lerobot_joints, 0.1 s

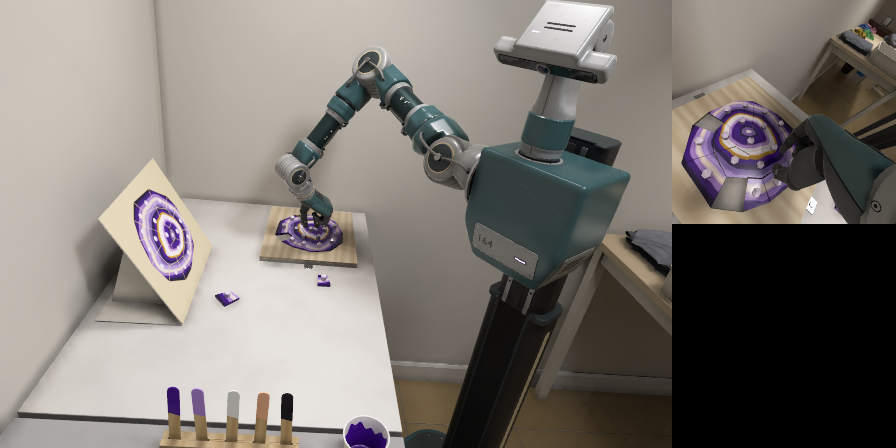R joints 20 114 -71 108 -84 72 19, 121 -572 880, 2 -27 -96, -95 29 -10, 9, tips 15 30 124, 15 64 126, 7 43 74, -10 40 66, -21 39 60. Torso joints 708. Base. Camera 805 391 1512, -55 -69 -47, -81 58 10
{"j1.pos": 20.1, "j2.pos": 114.1, "j3.pos": -71.3, "j4.pos": 108.0, "j5.pos": -83.6, "j6.pos": 71.8, "j7.pos": 18.8, "grip.pos": 9, "thumb_x.pos": 14.6, "thumb_y.pos": 30.0, "thumb_z.pos": 124.2, "index_x.pos": 15.0, "index_y.pos": 64.1, "index_z.pos": 125.9, "middle_x.pos": 6.6, "middle_y.pos": 43.0, "middle_z.pos": 74.3, "ring_x.pos": -10.0, "ring_y.pos": 40.0, "ring_z.pos": 66.1, "little_x.pos": -21.5, "little_y.pos": 39.3, "little_z.pos": 59.6, "t1.pos": 708.4, "forward.pos": 0.0, "left.pos": 0.0, "turn_left.pos": 0.0}

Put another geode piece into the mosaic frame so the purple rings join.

{"j1.pos": 22.6, "j2.pos": 112.8, "j3.pos": -69.7, "j4.pos": 108.2, "j5.pos": -71.3, "j6.pos": 73.2, "j7.pos": 29.6, "grip.pos": 8, "thumb_x.pos": 14.7, "thumb_y.pos": 30.0, "thumb_z.pos": 124.2, "index_x.pos": 14.8, "index_y.pos": 63.5, "index_z.pos": 125.8, "middle_x.pos": 6.5, "middle_y.pos": 43.3, "middle_z.pos": 74.0, "ring_x.pos": -10.0, "ring_y.pos": 40.0, "ring_z.pos": 66.0, "little_x.pos": -20.9, "little_y.pos": 38.8, "little_z.pos": 59.1, "t1.pos": 708.4, "forward.pos": -0.1, "left.pos": -0.1, "turn_left.pos": 0.0}
